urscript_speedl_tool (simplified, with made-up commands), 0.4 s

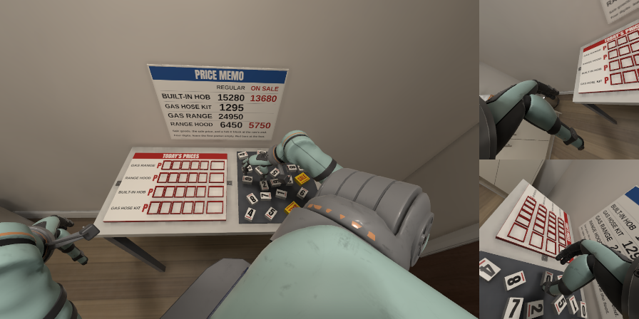R 76 505 366, -1 100 0, -89 -1 46, 48, tips 13 11 104, 18 71 105, 4 72 105. L -328 413 114, 0 100 0, 73 0 -69, 81, tips 13 10 103, 18 -89 104, 3 -90 105. Base. Head -47 47. Camera 631, 4 76 65, 100 -5 0

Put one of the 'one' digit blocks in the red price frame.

right: speedl(in_tool([-0.079, -0.212, 0.123, 0.01, 0.01, -0.35]), a=5)
right: rq_move(104)
right: set_thumb([-0.004, -0.035, 0.003])
right: set_index([0.000, 0.015, 0.001])
right: set_middle([0.000, 0.003, 0.002])
left: speedl(in_tool([0.000, 0.001, 0.000, 0.00, 0.00, 0.00]), a=5)
left: rq_move(0)
left: set_thumb([0.000, 0.000, 0.000])
left: set_index([0.000, 0.000, 0.000])
left: set_middle([0.000, 0.000, 0.000])
set_base([0.000, 0.000, 0.000])
set_head([0.00, 0.00])
